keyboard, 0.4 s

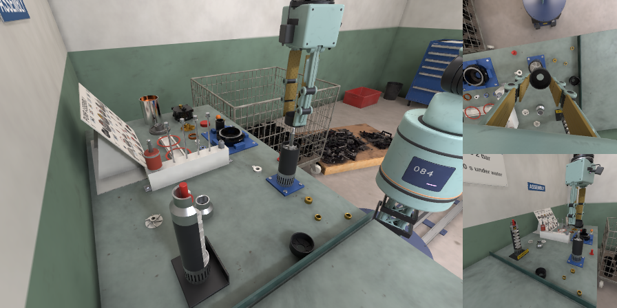R 169 232 558, -1 100 -2, 24 -1 -97, 57. Base. Camera 508, 0 55 83, 100 1 0

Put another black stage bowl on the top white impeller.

> d4 f12 w15 q1 x6
